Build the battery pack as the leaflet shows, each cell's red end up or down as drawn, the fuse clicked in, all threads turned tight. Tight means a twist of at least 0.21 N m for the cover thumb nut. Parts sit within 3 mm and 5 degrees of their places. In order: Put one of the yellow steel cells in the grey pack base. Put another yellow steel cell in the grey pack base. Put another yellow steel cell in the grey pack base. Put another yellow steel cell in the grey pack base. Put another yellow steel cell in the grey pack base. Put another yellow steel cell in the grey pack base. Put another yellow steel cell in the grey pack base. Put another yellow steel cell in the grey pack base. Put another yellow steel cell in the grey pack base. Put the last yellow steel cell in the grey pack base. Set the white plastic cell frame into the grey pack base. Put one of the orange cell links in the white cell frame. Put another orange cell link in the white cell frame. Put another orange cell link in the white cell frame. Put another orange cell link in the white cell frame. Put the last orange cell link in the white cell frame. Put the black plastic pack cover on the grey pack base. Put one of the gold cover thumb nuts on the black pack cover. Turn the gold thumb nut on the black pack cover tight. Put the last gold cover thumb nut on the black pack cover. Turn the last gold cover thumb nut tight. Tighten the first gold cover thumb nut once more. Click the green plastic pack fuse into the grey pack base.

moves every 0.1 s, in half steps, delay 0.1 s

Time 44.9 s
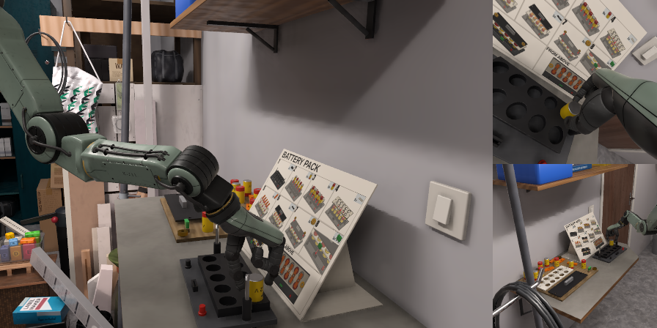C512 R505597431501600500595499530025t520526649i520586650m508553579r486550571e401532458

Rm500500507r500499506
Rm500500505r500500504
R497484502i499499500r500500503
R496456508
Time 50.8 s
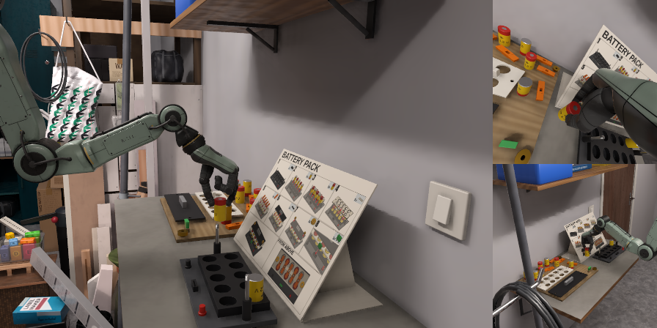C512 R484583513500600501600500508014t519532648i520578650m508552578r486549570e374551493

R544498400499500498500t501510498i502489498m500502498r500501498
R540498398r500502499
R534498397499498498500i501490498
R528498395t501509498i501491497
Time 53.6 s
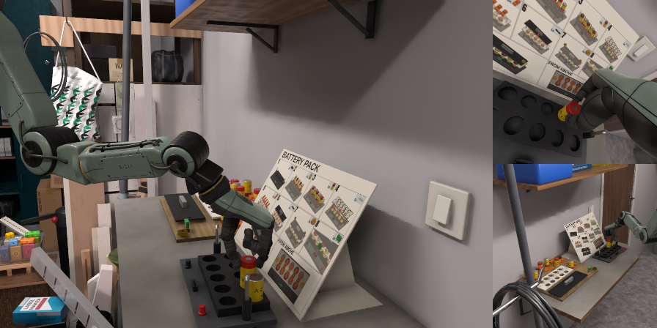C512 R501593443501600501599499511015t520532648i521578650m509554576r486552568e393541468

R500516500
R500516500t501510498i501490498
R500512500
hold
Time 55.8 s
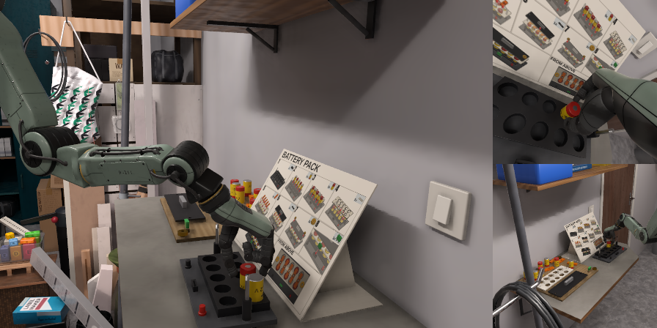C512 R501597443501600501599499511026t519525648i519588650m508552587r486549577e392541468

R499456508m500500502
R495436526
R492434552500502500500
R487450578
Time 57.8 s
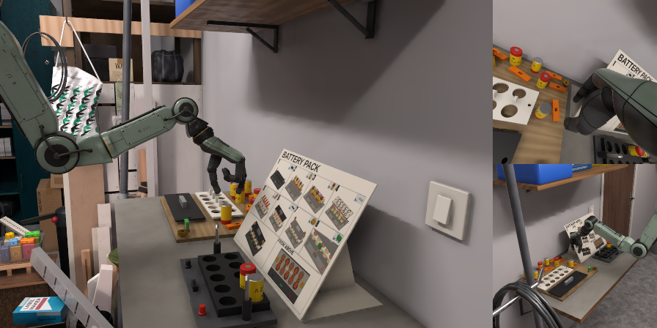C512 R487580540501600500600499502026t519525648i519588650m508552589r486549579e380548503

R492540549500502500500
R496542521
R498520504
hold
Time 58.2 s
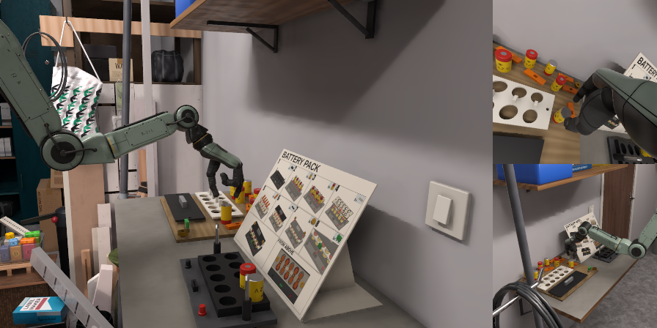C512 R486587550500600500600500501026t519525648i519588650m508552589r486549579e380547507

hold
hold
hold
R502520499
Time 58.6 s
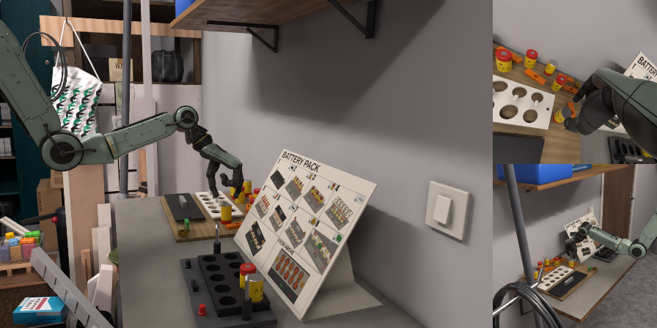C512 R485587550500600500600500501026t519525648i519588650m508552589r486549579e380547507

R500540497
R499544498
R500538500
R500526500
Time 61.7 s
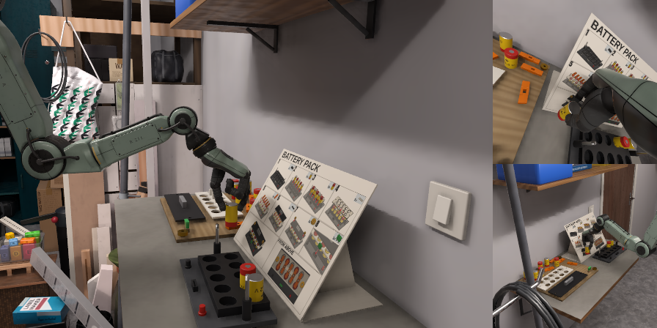C512 R491583505500600500600500503015t520533648i520579650m508554576r486551568e378550493

R514482401t501508498i501491498
R514482401i501492498
R511484400500498500500t501509498i501491498
R511484400t501510498
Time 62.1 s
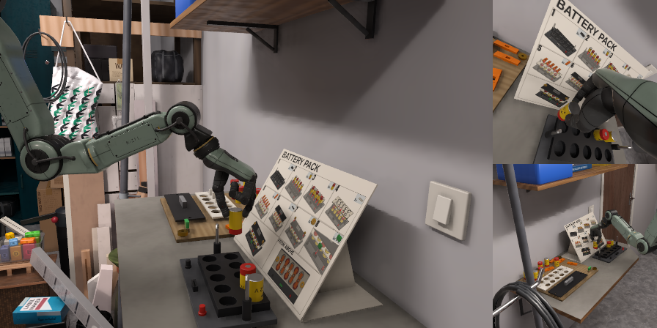C512 R494580483500600500600500503015t520532648i520579650m508554576r486552567e382548486

R514486401t501511497i502489497
R514492403
R510510419
R508536438t501512497i501489497
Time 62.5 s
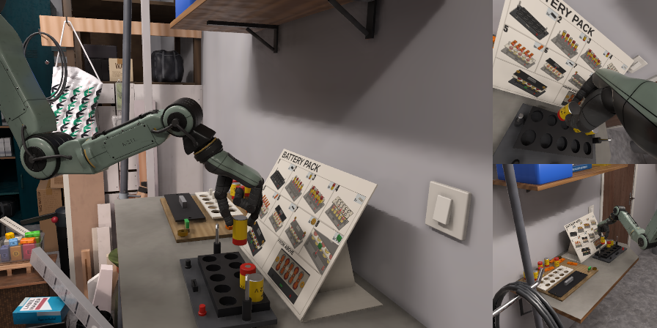C512 R497578461500600501600500504015t520532648i521579650m508554576r486552567e387545478

R503554462t502514497i502487496
R501556484t502515497i502486496
R499542498
R498518501
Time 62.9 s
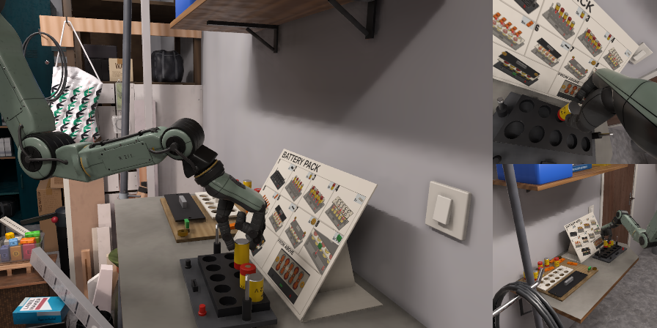C512 R498589454500600501600500504015t520532648i521578650m508554576r486552567e388545474

hold
hold
Rt501513497i501487497
hold
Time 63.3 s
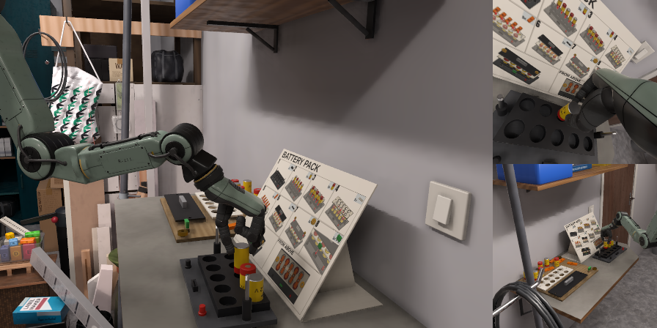C512 R498590454500600500600500504015t520532649i521578650m508554576r486552567e387545475

Ri502488497
Rt502512497i502489497
Rt501510497
R500502500t501509498i501491498
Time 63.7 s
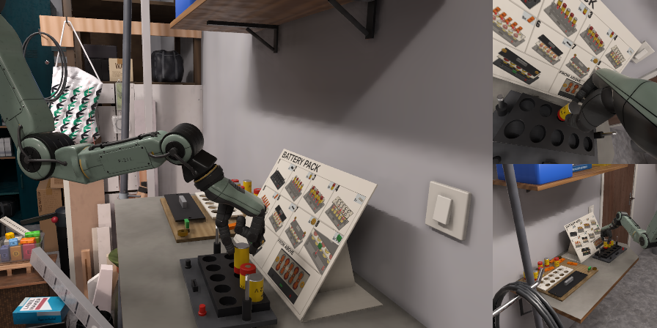C512 R498590454500600500600500504015t520533649i521579650m508554576r486552567e387545475

R502506499501498502500
R502506499t501512497i501489497
R502506499t502513497i502488497
R500508500t501513497i502487497
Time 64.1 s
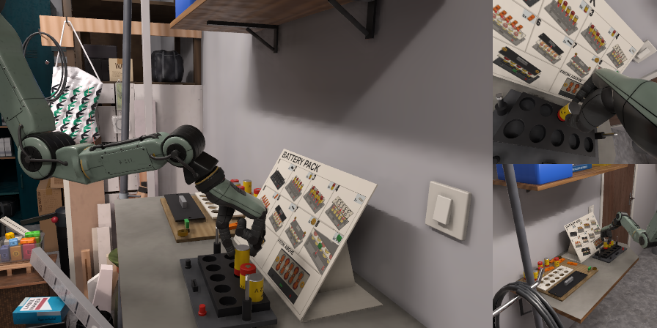C512 R498591454499600501600501505015t520532648i520579650m508554576r486552567e388545474

R498506501
R498508501
R498512501
R500514500
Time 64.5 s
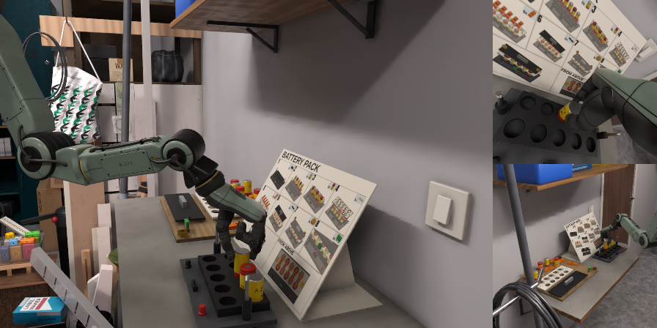C512 R498594454499600501600501505015t520533648i521579650m508554576r486552567e387545474

R500516500t501511498i501489497
R500514500
hold
Rt501511498i501490498
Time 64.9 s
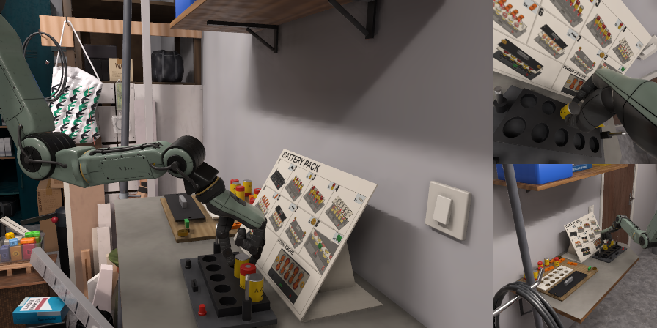C512 R498597454499600501600501505015t520532649i520578650m508554576r486552567e387545474

Ri501491498
Rt501510498
Rt501509498i501491498
Rt501508498i501492498
Rt501504499i501496499
Rt500501500i500499500
Rt500499500i500501500
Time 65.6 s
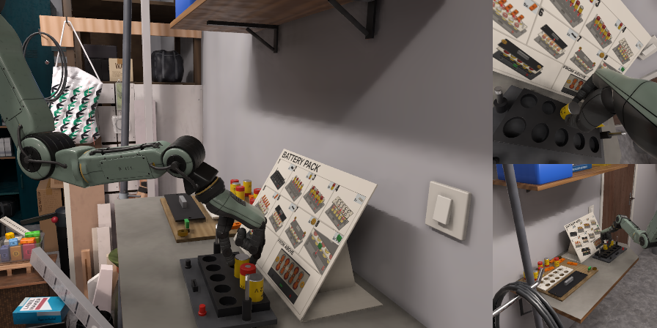C512 R498597454499600501600500505017t520531649i520580650m508554576r486552567e387545474

hold
Rt500499500i500501500
Rt500499500i500501500
Rt500495500i499505500m500500501r500500501
Rt500494500i499507500m500499506r500498506
Rm500500507r500497508
Rt500498500m500500507r500497508
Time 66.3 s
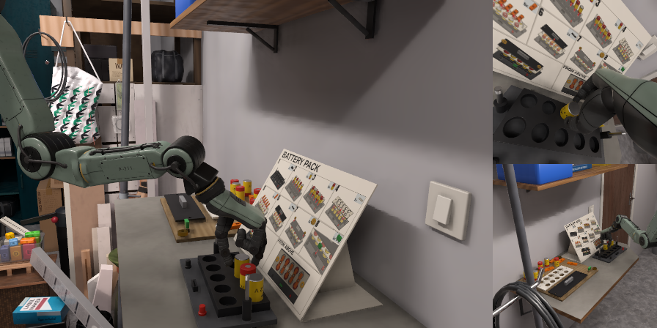C512 R498597454499600501600501505025t519526649i519586650m508553579r486550570e387545474

Rm500500504r500499506
Ri500499500m500500503r500500504
R500484500t500501500m500500503r500500503
R500456500
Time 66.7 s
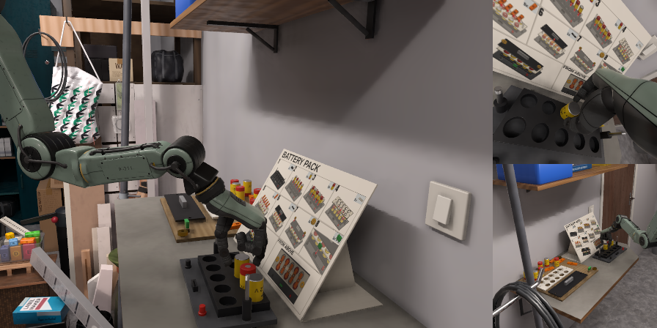C512 R498596454499600501600501505027t519524649i519588650m508553585r486548578e387545474

R499432508m500500503
R498420520
R493424541
R490438566501498502500m500499502
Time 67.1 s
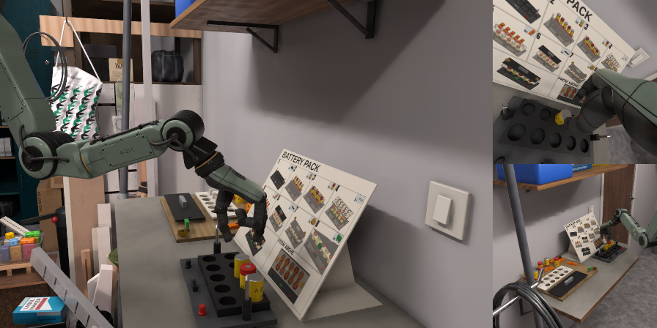C512 R498581457500600501600500504026t519525649i519587650m508553588r486548579e388545475

R489460587501496502500
R487480601
R489494607500496500500
R490498609500494500500
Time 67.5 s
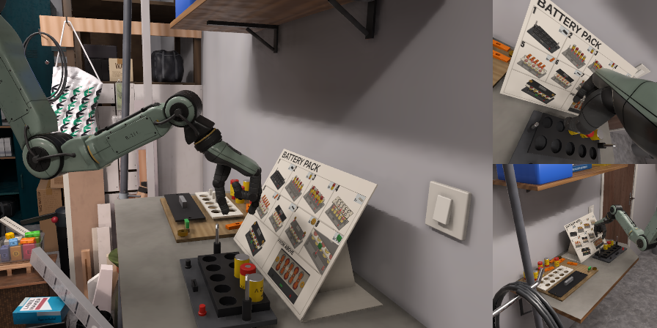C512 R495574477500600501600500506025t519525649i519587650m508552589r486548579e386546481

R492498607
R496498606501496502500
R499498607
R505498608500496500500
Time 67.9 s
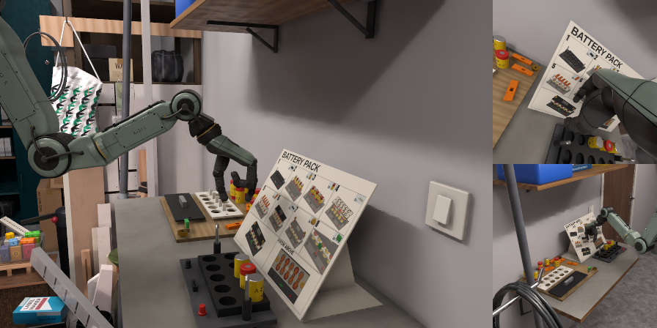C512 R494573501499600501600500510025t519525649i519587650m508552590r486548579e385547489

R508498608500496500500
R512498607502496499500
R518498605502496499500
R522498604500496500500
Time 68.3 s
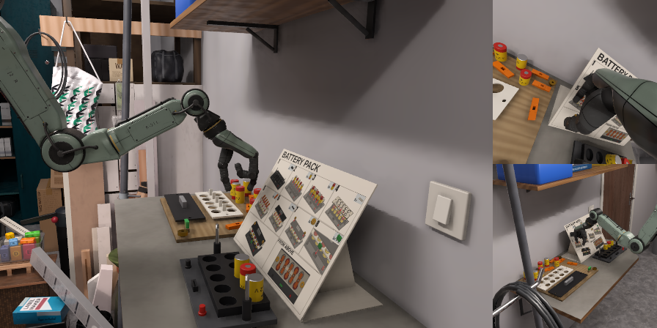C512 R496573524500600500599500512025t519525649i519587650m508552590r486548579e387546497

R527496603500496500500
R531496602502496499500
R533500601502496499500
R530506598500496497500
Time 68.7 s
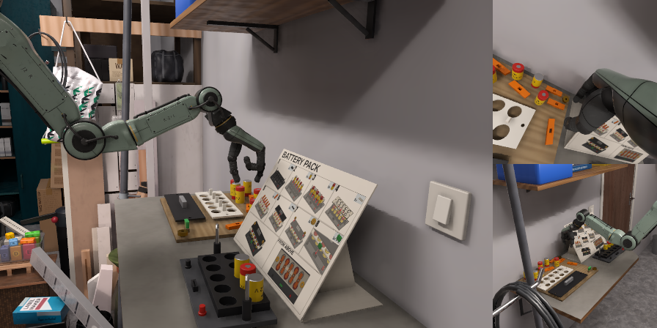C512 R503573547499600500599501515025t519525649i519587650m508552590r486548579e395540507

R526522583
R521544562502498499500
R513558536502498499500
R507560515
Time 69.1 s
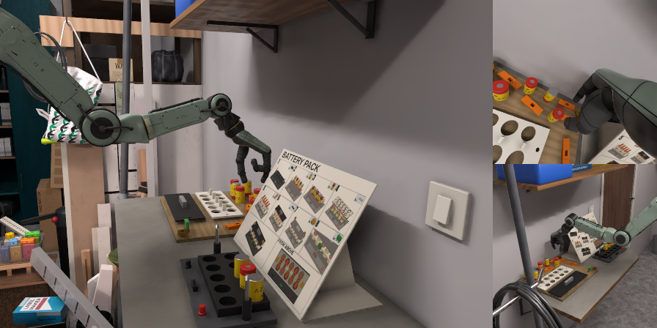C512 R508580564499600500599501517025t519525649i519587650m508552590r486548579e402533517

R501546502
hold
R498504497
hold
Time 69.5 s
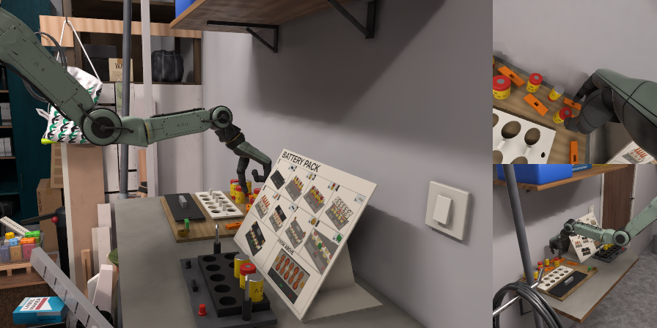C512 R508587565500600500598500517025t519525649i519587650m508552590r486548579e402532518

hold
R502500499
hold
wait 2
R500520500
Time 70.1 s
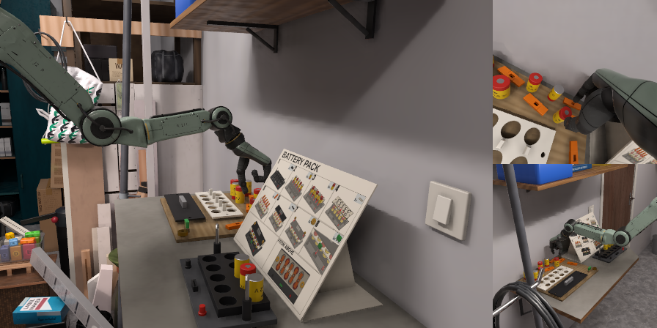C512 R508587565500600500598500517025t519525649i519587650m508552590r486548579e402533517

R502540499
R502546499
R502538499
R500526500
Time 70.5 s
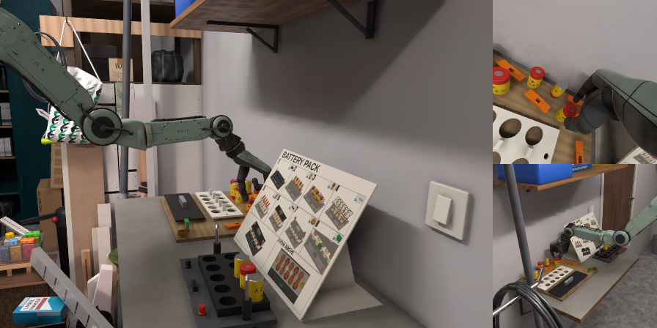C512 R509595565500600500598500517025t519525649i519587650m508552590r486548579e402532517

R500512500
R498504501
hold
R500500500
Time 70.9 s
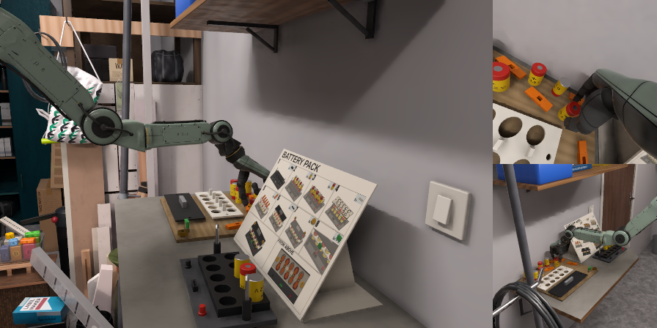C512 R509598565500600500598500517025t519525649i519587650m508552590r486548579e403532517

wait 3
Rt500504500i501494500
Rt500505500i501493500
Rt500505500i501493500
Rt500505500i500495500
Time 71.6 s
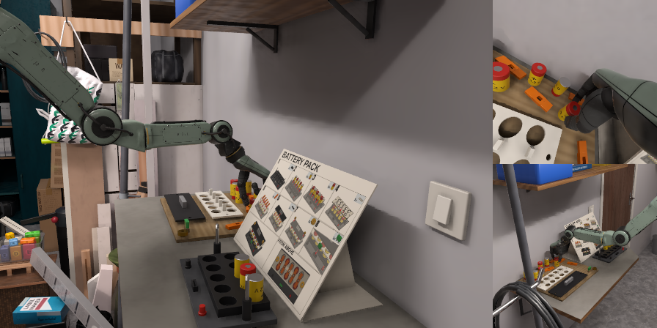C512 R509598565500600500598500517019t520529649i520582651m508552590r486548579e403532517

Rt500505500
Rt500503499i500495499
Rt501510497i502488496m500500497r500501498
Rt501513496i503484495m500499496r500500496
R500484500t501511498i502488497
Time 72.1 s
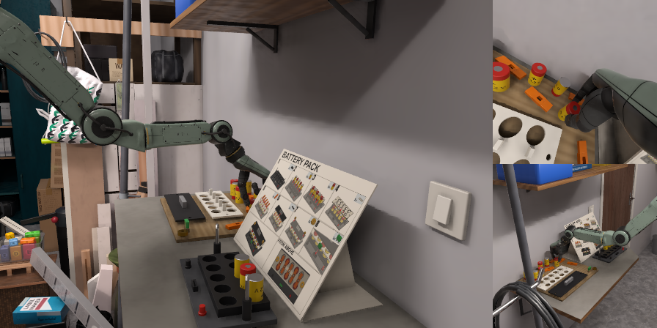C512 R509598565500600500598500517015t520531649i520579650m508552589r486548579e403532517

R499454498t501514497i502487497m500500496r500500497
R497428492t501516496i502485496m500500496r500500497
R491414479m500500496r500500497
R481422456t501514497i502486496m500500496r500501497
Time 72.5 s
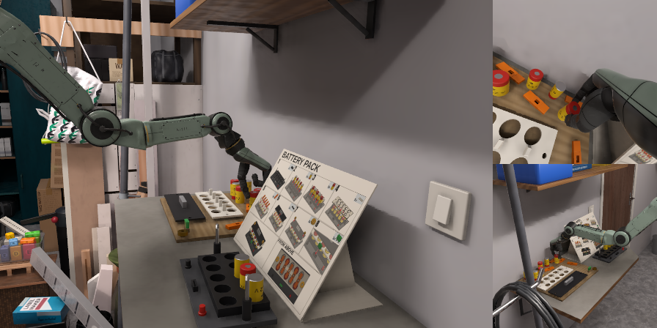C512 R508589564500600500599500517014t520532649i521578650m508552584r486549574e402533517

R472444431498502501500t501512497i501487496m500500496r500501497
R464472411i501488497m500500496r500501497
R463492400t501511498i501489497m500501497r500501497
R462504395500502503500t501511498m500501498r500501497
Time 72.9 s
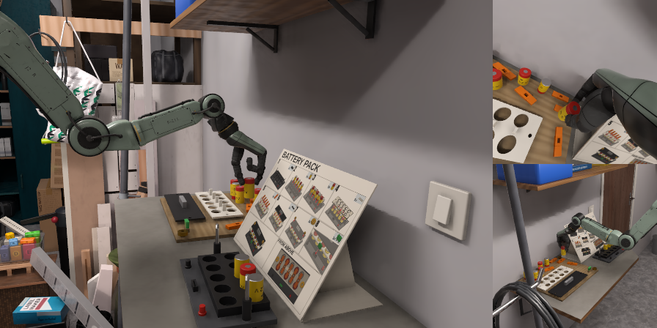C512 R503577550501600500599499516014t520531648i520578650m509552579r486550571e395539510

R465506393t501510498m500501498r500501498
R470508392498502501500i502490498m500501499r500501499
R474508391500502500500t501510498
R478508390t501509498i501491498
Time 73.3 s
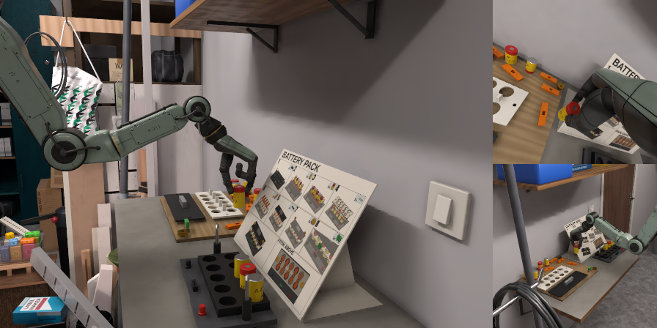C512 R495578527500600500599500515015t519531649i520578650m509553576r486551568e386546499

R484508388498502501500
R493508389t501507498i501492498
R498508390498504501500i501493498
R506508390t501507499
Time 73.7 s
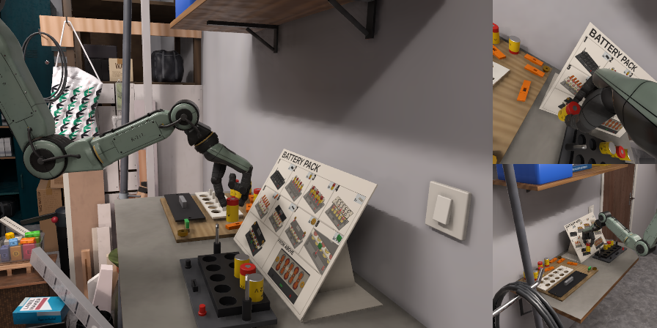C512 R492580503500600500599500514016t520531649i520578650m509554576r486551568e380549490

R508508390t501509498i501492498m500500501
R512508392500502500500t501512498i502489498
R512512395i502489497m500501500
R508524415498502501500
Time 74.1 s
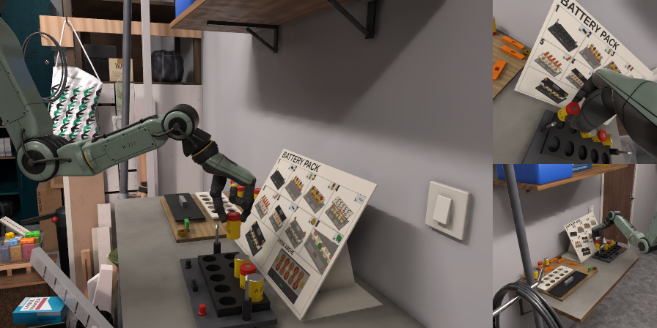C512 R494582479500600500599500512016t520531649i521578650m509554577r486551568e382548483

R503542452t500510498i501489497
R501542482t501508498i501491498
R500520497i501492498
hold
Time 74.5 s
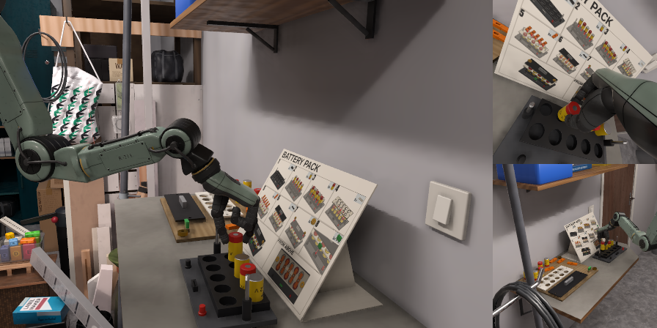C512 R495590466499600500599501512016t520531649i521578650m509554576r486551568e384547479

hold
hold
hold
R502504499502500499500t500510498i501491498
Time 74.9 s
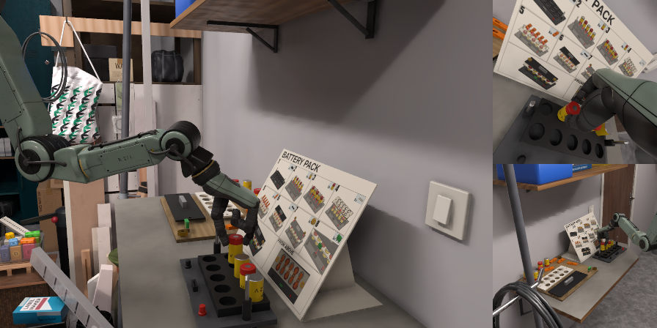C512 R495590466500600500599500511016t520531649i521578650m509554576r486551568e383547479

R502510499
R502510499502502499500
R500508500t501509498
R500506500
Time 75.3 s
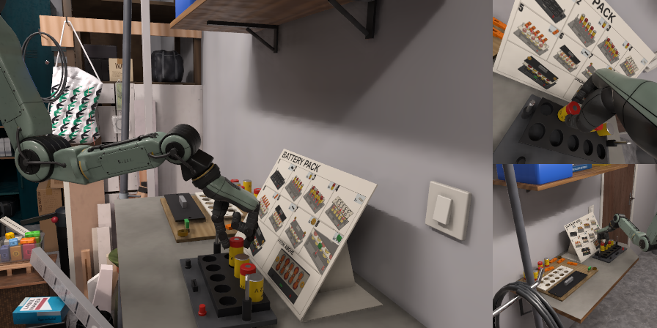C512 R495592466500600501599500511016t520532648i520578650m509555576r486551568e383547479

R498506501
R498508501t500508499i501491498
R500514500
R500518500
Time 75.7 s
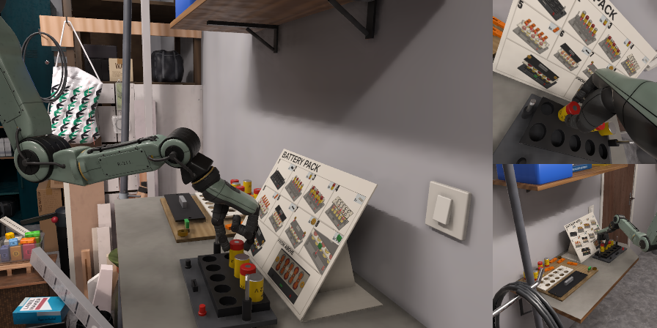C512 R495594466500600501599499511016t520531649i520578650m509555576r486551568e383547479

R500516500t501507498i501493498
Rt501506499i501494499m500499501r500500501
R500502500t501505499i501495499m500499502r500499502
Ri501494499m500499503r500499503
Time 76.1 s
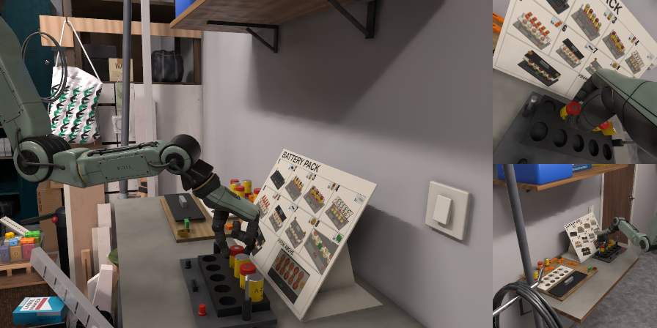C512 R495597466500600501599500511016t520531649i520578650m509554576r486551568e383548479

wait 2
Rt500503499i500497499
Rt500501500i500501500m500500499r500500499
Rt500499500
Ri500501500
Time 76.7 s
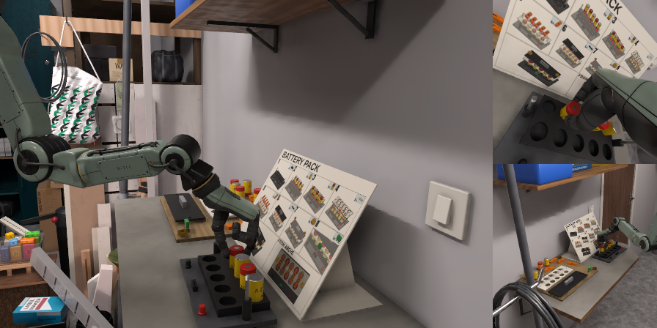C512 R495597466501600501599499511017t520530649i521580651m509553578r486550570e383548479

Rt500499500i500501500
Rt500498500i500501500
Rt500495500i499505500
Rt500494500i499508500m500499505r500499505
Rt500496500i499506500m499500507r500499507
Rt500499500i500503499m499500507r500499507
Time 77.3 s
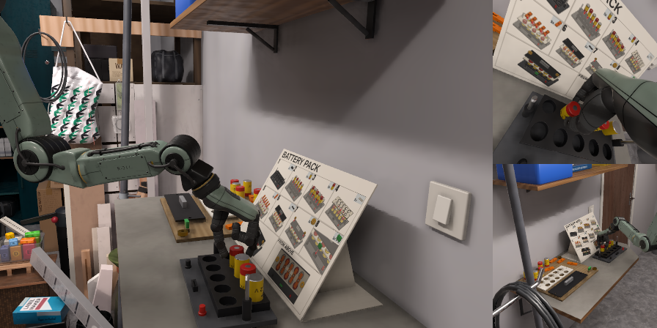C512 R495597466500600501599499511025t519525649i520586651m509552581r486550572e383548479

Rm499500506r500499505
Rm500500503
R498484501m500500503r500500502
R499456506m500500502r500500501
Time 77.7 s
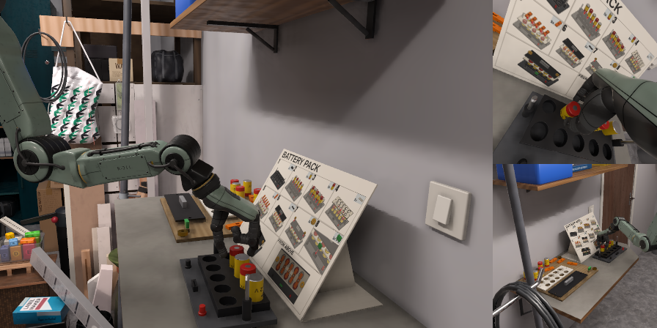C512 R495597466500600501599500511026t519525649i520588650m508552587r486548579e383548479

R499436521500502500500m500500502
R499428541503506500500
R499438564504508502500
R499454587504510502500
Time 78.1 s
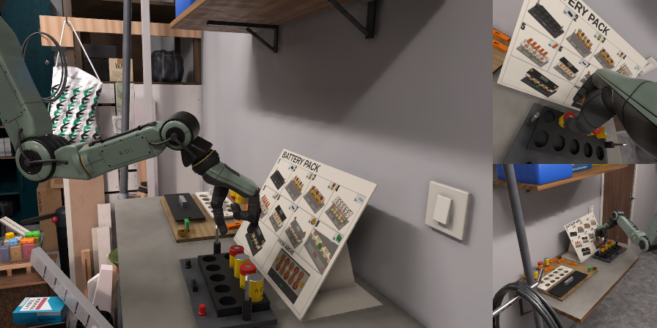C512 R495583472501600502600499507026t519525649i520588650m508552589r486548579e383547480

R500468598506512501500
R501476603508514501500
R504476603508514501500
R506476602507514499500
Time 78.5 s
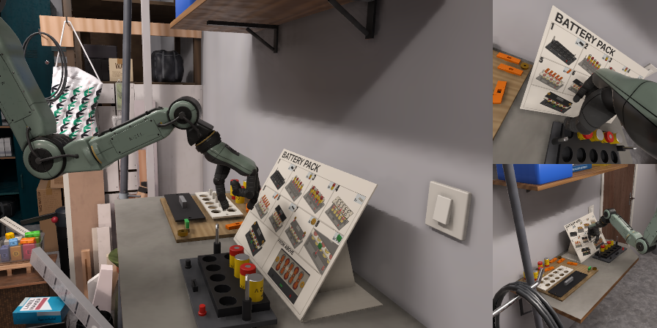C512 R495576494501600507600499497026t519525649i520588650m508552589r486548579e383548487

R507478601507514499500
R510478601507512499500
R514478603507512499500
R517478603507514499500
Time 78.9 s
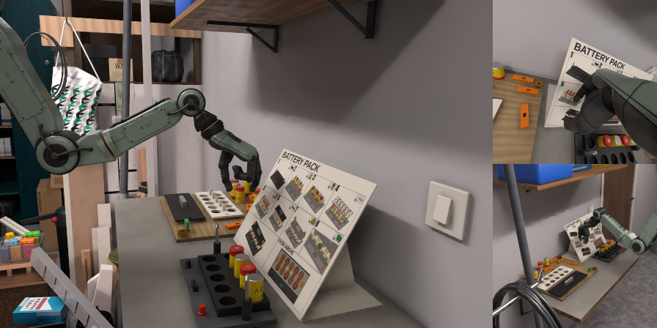C512 R497571517502599512599499487026t519525649i520588650m508552589r486548579e386546495

R518478602507514499500
R523476598506514498500
R527476598506514498500
R532476597506514498500
